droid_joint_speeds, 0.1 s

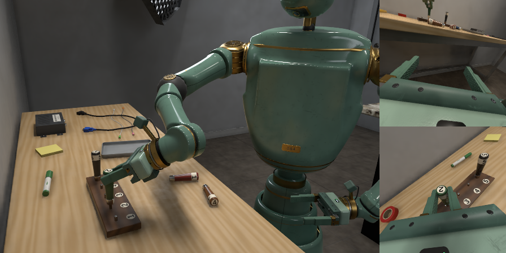R joints 81 26 -87 63 70 -131 -21, 635 -376 969, 23 -84 -49, -97 -26 -1, 24. L joints -13 28 -27 101 136 -46 72, 298 58 796, 38 -92 -7, -92 -38 -3, 110. Torso joints 331. Camera 1162 51 1314, -88 -37 -31, -39 92 2

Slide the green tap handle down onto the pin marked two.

[-0.01, -0.01, -0.01, -0.02, -0.02, 0.03, -0.01, 0.84, 0.00, 0.00, 0.00, 0.00, 0.00, 0.00, 0.00, 0.00, 0.000]
